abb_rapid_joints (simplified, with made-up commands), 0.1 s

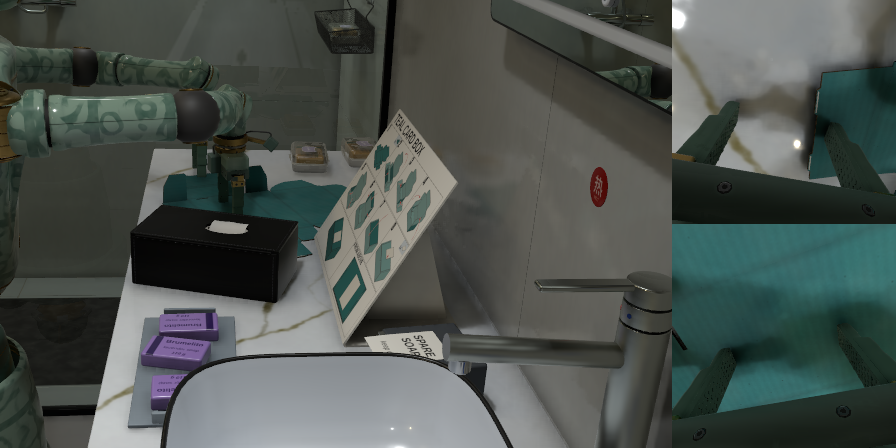R joints 107 12 -103 76 123 -94 95, 578 -43 15, 1 0 -100, -7 -100 0, 95. L joints 93 36 -80 83 120 -109 70, 591 200 20, -4 -8 -100, -19 -98 9, 80. Torso joints 196. Base. Camera -16 -1657 658, 43 82 -37, 89 -45 5
T_ROB_R: MoveAbsJ [106.9,12.4,-102.5,76.0,122.6,-94.0,95.1], v10, fine, tool0;
T_ROB_R: g_MoveTo 94.6;
T_ROB_L: MoveAbsJ [93.2,36.2,-79.8,82.7,120.1,-109.3,69.7], v10, fine, tool0;
T_ROB_L: g_MoveTo 79.8;
Set_torso [196.2];
Set_base [0.0,0.0,0.0];

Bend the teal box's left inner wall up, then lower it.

T_ROB_R: MoveAbsJ [105.8,11.6,-103.2,74.8,121.8,-93.7,94.7], v80, fine, tool0;
T_ROB_R: g_MoveTo 95.6;
T_ROB_L: MoveAbsJ [92.4,35.7,-79.8,81.8,119.2,-108.6,68.9], v80, fine, tool0;
Set_torso [195.3];
